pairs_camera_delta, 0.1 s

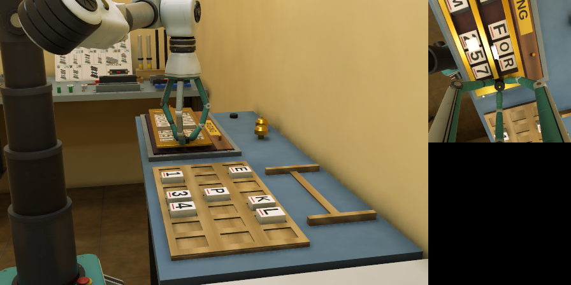R -71 -11 1128, 0 96 29, 81 17 -56, 27, tips 0 -19 198, 18 7 198, -19 10 199. Base. Camera 360, 0 -96 -29

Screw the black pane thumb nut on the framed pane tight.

position x=+0 y=-3 z=-1 rotation rx=+0.0 ry=-12.0 rz=-3.6 grip=+2 thumb thumb_x=+0 thumb_y=-2 thumb_z=+0 index index_x=+0 index_y=+0 index_z=+0 middle middle_x=-1 middle_y=+1 middle_z=+0 | base forward=+0 left=+0 turn_left=+0.0
